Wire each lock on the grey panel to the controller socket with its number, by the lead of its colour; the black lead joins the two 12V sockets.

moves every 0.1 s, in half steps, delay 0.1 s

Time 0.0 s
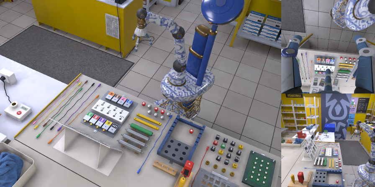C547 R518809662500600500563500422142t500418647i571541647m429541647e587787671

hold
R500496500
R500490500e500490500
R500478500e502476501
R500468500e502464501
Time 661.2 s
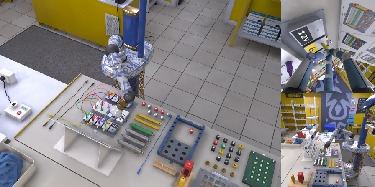C547 R463870526441577477426436478000t500496646i506507648m493506648e470782604

R490496498508500480500i504500499m497500499
R493498497510500474500m497501500
R493500497512500470500
R493502497512500470500m500501500
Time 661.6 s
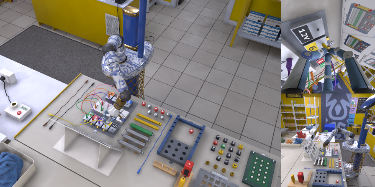C547 R462870525454587482417450474007t500488646i510506646m490505646e462782605

R493502497512498470500
R494502498512498470500
R494504500512500470500i499500500
R494506498512500470500
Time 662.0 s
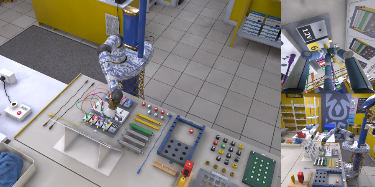C547 R461871525471595488410469470008t500488646i510506646m490506646e455784605

R494508498512500470500
R494508498511500472500
R494506498507500481500
hold
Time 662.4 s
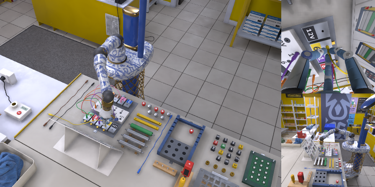C547 R461872525493600497405493468008t500488646i510506646m490506646e449791604

hold
hold
Rm500499500
Rt500501500
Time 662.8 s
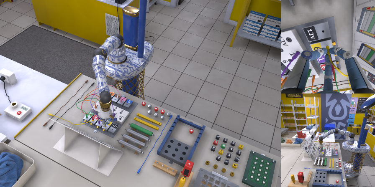C547 R461872525495600498405494468008t500488646i510506646m490506646e449792604

R504502501t500505500m499500500
R506502502
R506504502t500501499i498498499m503499499
R504508501t500503498i493494496m509495496
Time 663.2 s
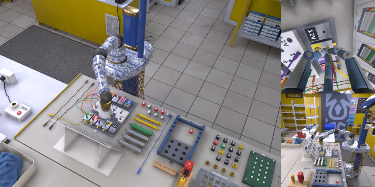C547 R461873525494600498405494468006t500491647i510507647m489506647e449791604

R502510501
R500514500t500503498i493496496m507497496
R500518500m507498497
R500520500i493497497
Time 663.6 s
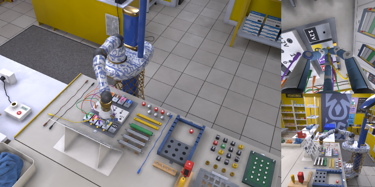C547 R462873525494600497405494468005t500491646i510505645m490505645e449792604

R499522502
R500524500
R500524500
hold
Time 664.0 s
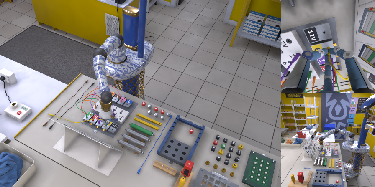C547 R462875525494600497405494468005t500491646i510505646m490505646e449792604

hold
hold
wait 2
R500508500t500502499i496498498m504498498
R500500500t500501500i499500500m501500500
